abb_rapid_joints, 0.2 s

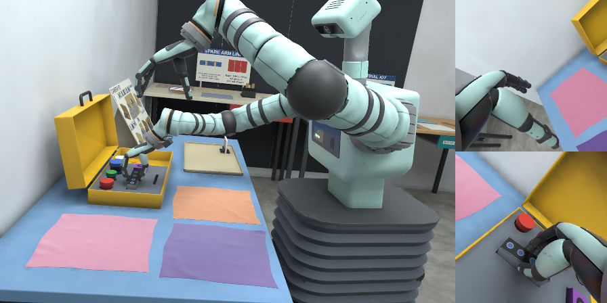R joints 57 41 -42 90 60 -86 83, 617 -158 65, 1 12 -99, 100 -10 0, 20, tips 12 24 104, 17 56 105, 2 56 104. L joints 100 60 -52 100 113 -117 98, 548 155 371, 0 0 -100, -100 0 0, 81, tips 13 10 103, 18 -89 104, 3 -90 105. Torso joints 225. Base. Camera 567 955 488, -19 -94 -28, -98 17 11
T_ROB_R: MoveAbsJ [56.6,40.5,-42.5,89.7,59.7,-86.2,82.5], vmax, fine, tool0;
T_ROB_R: g_MoveTo 20.1;
T_ROB_R: Set_thumb [12.0,23.6,104.0];
T_ROB_R: Set_index [16.7,56.2,104.9];
T_ROB_R: Set_middle [2.4,56.4,104.3];
T_ROB_L: MoveAbsJ [99.7,60.0,-52.2,99.8,112.8,-117.0,98.0], vmax, fine, tool0;
T_ROB_L: g_MoveTo 80.6;
T_ROB_L: Set_thumb [12.7,10.3,103.3];
T_ROB_L: Set_index [17.8,-89.0,104.3];
T_ROB_L: Set_middle [3.4,-89.5,105.3];
Set_torso [225.0];
Set_base [0.0,0.0,0.0];

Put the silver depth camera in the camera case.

T_ROB_R: MoveAbsJ [56.2,40.5,-42.6,89.5,59.4,-85.6,82.3], vmax, fine, tool0;
T_ROB_R: g_MoveTo 5.5;
T_ROB_R: Set_thumb [13.4,47.5,95.0];
T_ROB_R: Set_index [16.7,40.0,99.1];
T_ROB_R: Set_middle [3.2,46.5,100.9];
T_ROB_L: MoveAbsJ [99.8,60.0,-52.3,99.7,112.9,-117.0,98.1], vmax, fine, tool0;
